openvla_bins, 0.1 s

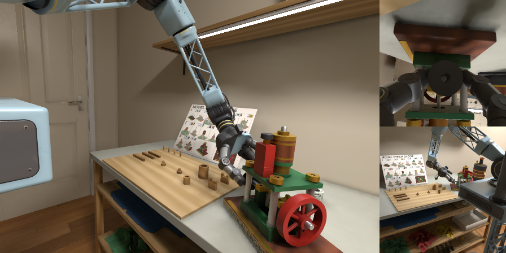R 171 146 536, 21 73 -65, 95 0 30, 39, tips 0 -30 175, 30 126 156, 0 33 183, -30 126 156. Camera 1096, 5 -99 -15

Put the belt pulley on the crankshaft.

128 128 128 128 128 128 41 128 128 128 128 128 128 128 128 128 128 128 128
